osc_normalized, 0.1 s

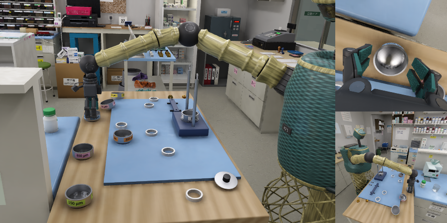R 966 -409 38, 0 0 -100, -3 -100 0, 92. Base. Camera 847 945 581, -17 -91 -37, -99 17 4

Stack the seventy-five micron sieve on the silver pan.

[-0.003, 0.000, -0.011, 0.000, 0.000, 0.000, -0.65, 0.000, 0.000, 0.000]
